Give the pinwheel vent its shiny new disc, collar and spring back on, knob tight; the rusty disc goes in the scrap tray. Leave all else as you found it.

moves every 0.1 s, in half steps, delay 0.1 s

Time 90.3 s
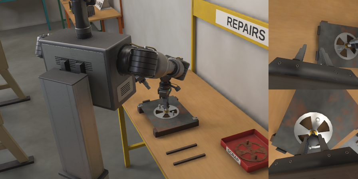C529 R525758650500600500445500416033e537671594 L499746697550586511521500402046e409668669

R502504499500626500500
R502504499500626500500
R500504500500626500500
R500504500500626500500
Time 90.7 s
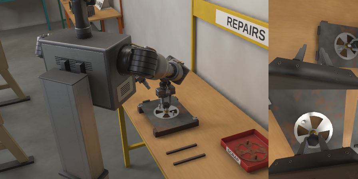C529 R525758650500600500401500487033e535675592 L499746697550586511521500402046e409668669

R502504499500616500500e495512494
R500504497500576500500
R500504497500534500500
hold
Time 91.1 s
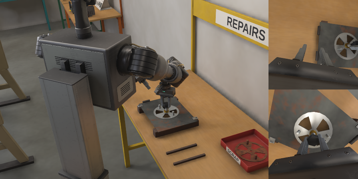C529 R525758650500600500413500550033e534676592 L499746697550586511521500402046e409668669

hold
R500504497500502500515
hold
hold
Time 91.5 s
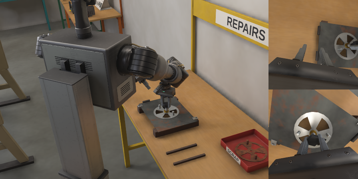C529 R525758650500600500414500551037e534676592 L499746697550586511521500402046e409668669

R501500502500500500500
R501498502500492500500
R498498501500452500500
R500498500500406500500
